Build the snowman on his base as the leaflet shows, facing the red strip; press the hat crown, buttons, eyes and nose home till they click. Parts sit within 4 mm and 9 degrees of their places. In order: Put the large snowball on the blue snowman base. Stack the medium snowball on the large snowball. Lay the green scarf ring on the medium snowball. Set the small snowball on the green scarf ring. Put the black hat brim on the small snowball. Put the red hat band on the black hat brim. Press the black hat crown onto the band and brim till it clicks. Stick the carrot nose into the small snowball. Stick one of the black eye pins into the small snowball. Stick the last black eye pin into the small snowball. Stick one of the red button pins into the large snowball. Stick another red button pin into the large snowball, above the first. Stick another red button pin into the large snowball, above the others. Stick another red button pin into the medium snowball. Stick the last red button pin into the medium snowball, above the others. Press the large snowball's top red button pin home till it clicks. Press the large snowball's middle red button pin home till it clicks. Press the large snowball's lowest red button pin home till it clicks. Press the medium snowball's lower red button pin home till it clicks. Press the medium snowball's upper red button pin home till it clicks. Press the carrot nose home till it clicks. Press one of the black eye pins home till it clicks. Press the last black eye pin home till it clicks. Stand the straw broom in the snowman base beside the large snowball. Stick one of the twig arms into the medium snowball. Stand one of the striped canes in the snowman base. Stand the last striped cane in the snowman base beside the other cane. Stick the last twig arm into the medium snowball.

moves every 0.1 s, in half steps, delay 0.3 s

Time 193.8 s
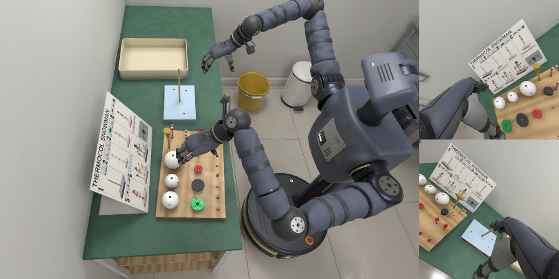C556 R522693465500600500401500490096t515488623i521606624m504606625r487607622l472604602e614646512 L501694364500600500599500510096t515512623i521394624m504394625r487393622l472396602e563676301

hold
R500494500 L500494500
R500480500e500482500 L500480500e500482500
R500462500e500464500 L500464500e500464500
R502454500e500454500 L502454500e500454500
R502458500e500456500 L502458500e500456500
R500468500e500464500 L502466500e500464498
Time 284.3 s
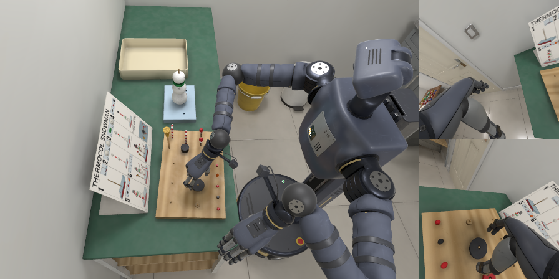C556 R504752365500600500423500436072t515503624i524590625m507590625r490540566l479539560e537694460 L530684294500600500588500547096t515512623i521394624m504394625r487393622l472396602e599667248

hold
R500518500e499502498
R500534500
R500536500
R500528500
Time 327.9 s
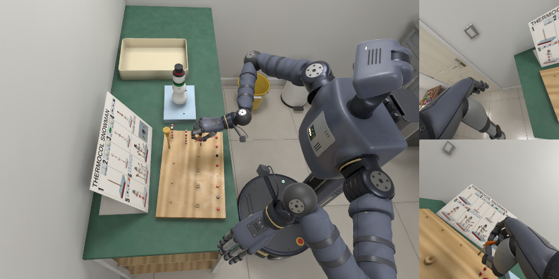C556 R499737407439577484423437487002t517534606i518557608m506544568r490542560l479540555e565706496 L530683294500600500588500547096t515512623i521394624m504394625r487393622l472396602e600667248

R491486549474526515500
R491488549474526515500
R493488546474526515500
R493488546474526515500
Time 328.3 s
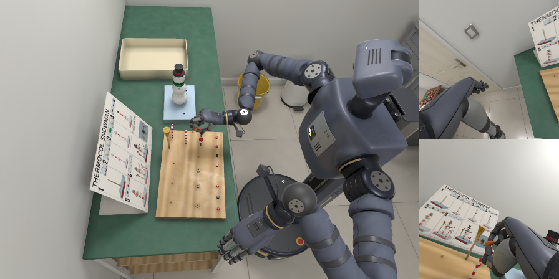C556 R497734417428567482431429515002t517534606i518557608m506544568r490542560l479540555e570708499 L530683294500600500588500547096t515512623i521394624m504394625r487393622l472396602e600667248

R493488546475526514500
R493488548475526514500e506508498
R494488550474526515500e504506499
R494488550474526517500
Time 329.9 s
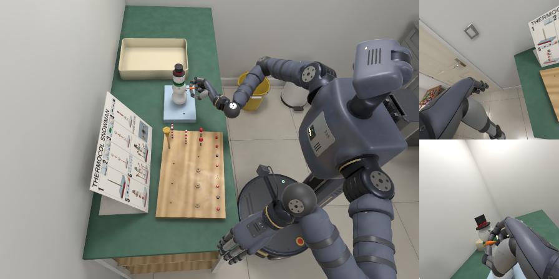C556 R491722467404525513502459591002t517534606i518557608m506544568r490542560l479540555e582717501 L530683294500600500588500547096t515512623i521394624m504394625r487393622l472396602e600667248

R505512524
hold
R500500500
hold
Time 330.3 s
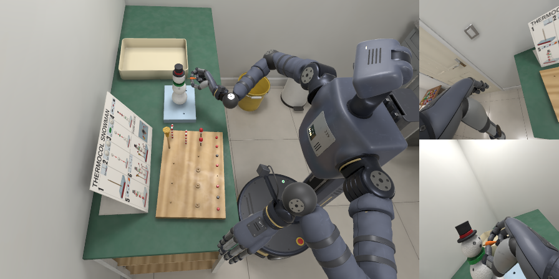C556 R491724482404523515505461592002t517534606i518557608m506544568r490542560l479540555e590712507 L530683294500600500588500547096t515512623i521394624m504394625r487393622l472396602e600667248

hold
hold
R499500498499498503500
R499500496498496505500
R499500496499496507500
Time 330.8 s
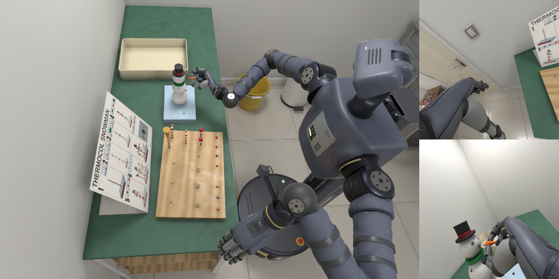C556 R491724482404524515505460592002t517534606i518557608m506544568r490542560l479540555e591711508 L530683294500600500588500547096t515512623i521394624m504394625r487393622l472396602e600667248

R497500499500496506500
R497500499500496506500
R497498499500496506500
R497498499500496506500
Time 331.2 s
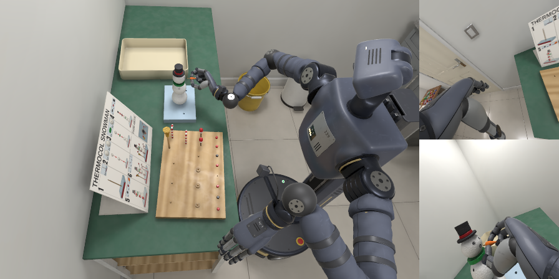C556 R491724482403520512504462592002t517534606i518557608m506544568r490542560l479540555e591712508 L530683294500600500588500547096t515512623i521394624m504394625r487393622l472396602e600667248

R498500501500496506500
R498502501499494507500
R496500500499494507500
R494500500
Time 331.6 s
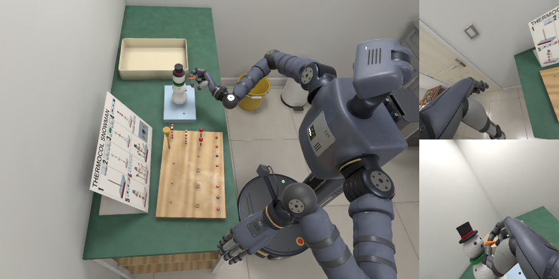C556 R490724481402516510503461592002t517534606i518557608m506544568r490542560l479540555e591712508 L530683294500600500588500547096t515512623i521394624m504394625r487393622l472396602e600667248

R494502500500498504500
R492502501
R490502502
R492498501
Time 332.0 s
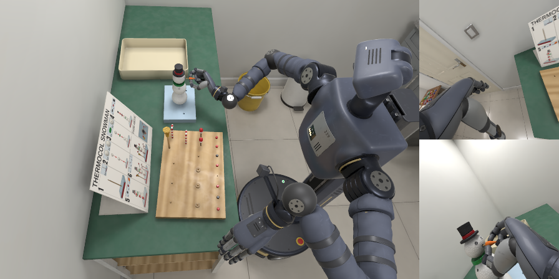C556 R489724481401512506501462593002t517534606i518557608m506544568r490542560l479540555e592712508 L530683294500600500588500547096t515512623i521394624m504394625r487393622l472396602e600667248

hold
hold
hold
R498500501t499501499i501496498
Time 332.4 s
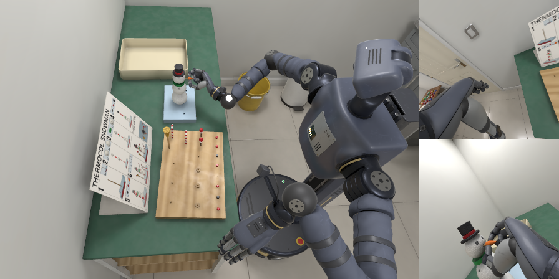C556 R488724482401510506501462593002t517534606i518557608m506544568r490542560l479540555e591713507 L530683294500600500588500547096t515512623i521394624m504394625r487393622l472396602e600667248

Rm500500499l500500499
Rt500502499i501495498r500500499l500501499
Rm500500498r500500498l500501498
hold
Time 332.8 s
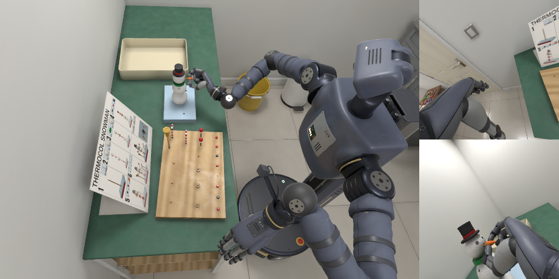C556 R488724482401510506501462593002t517534606i519557608m506544568r490542560l479540555e591712507 L530683294500600500588500547096t515512623i521394624m504394625r487393622l472396602e600667248

R494500500m500501498
R491500499r499501499
R488500498
R487500499
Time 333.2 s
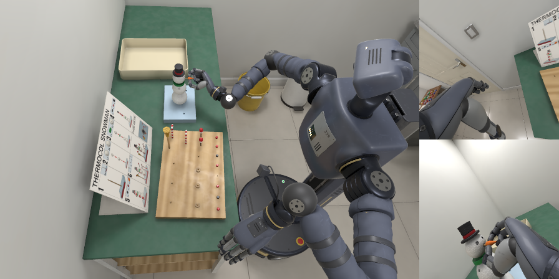C556 R488724482401510506501462593001t517534606i519556608m506544566r490542558l479541553e591712507 L530683294500600500588500547096t515512623i521394624m504394625r487393622l472396602e600667248

hold
hold
hold
hold
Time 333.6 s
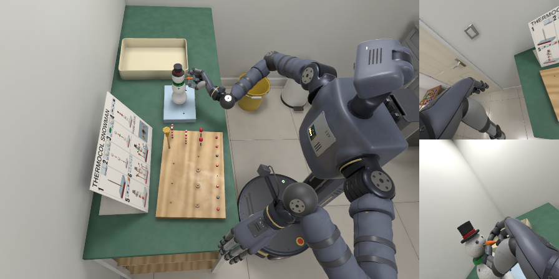C556 R487724481401510506502462593001t517534606i519556608m506545565r490542558l478541552e591713507 L531683294500600500588500547096t515512623i521394624m504394625r487393622l472396602e600667248

hold
R496500500
R499500498i500497498
Rt500501500i500499500
R496500500t500499500i500501500
Rt500497500i500502500
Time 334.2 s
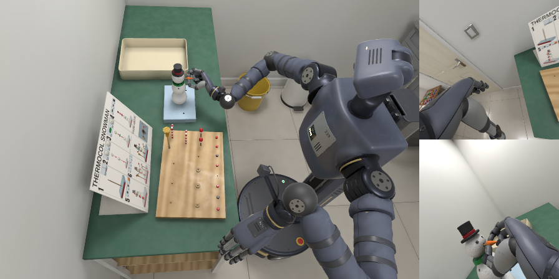C556 R487724481401510506502462593001t517534606i519556608m506545564r490542558l478541552e591713507 L531683294500600500588500547096t515512623i521394624m504394625r487393622l472396602e600667248

Rt500496501i500503500
Rt500495501i500504500
Rt500492501i499510500m500499504r500498503l500498502
Rt500495500m500500506r500499504l501498503
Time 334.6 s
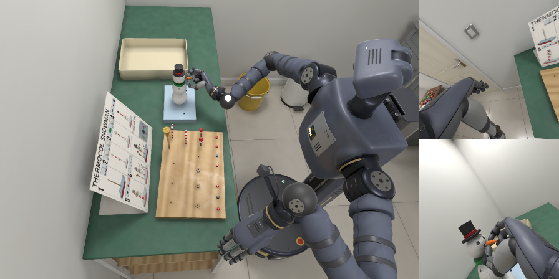C556 R487724481401510506501462593004t517532606i518559608m506545564r490542558l478541552e591713507 L530683294500600500588500547096t515512623i521394624m504394625r487393622l472396602e600667248

Rm500500506r500500504l501498503
Ri499502500m500500505r500500504l500500504
Rm500499504r500500503
Rl500500503
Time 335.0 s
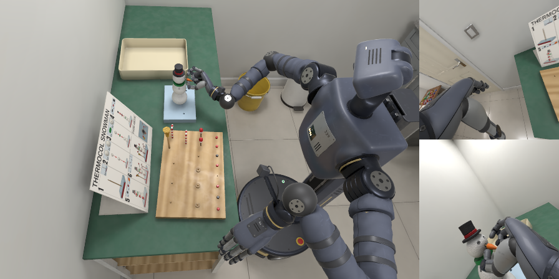C556 R487724481401510506501462593016t517525606i518568608m506544569r490541561l479539555e591713507 L530683294500600500588500547096t515512623i521394624m504394625r487393622l472396602e600667248

Rr500500502
hold
Rr500499501
Rr500499501
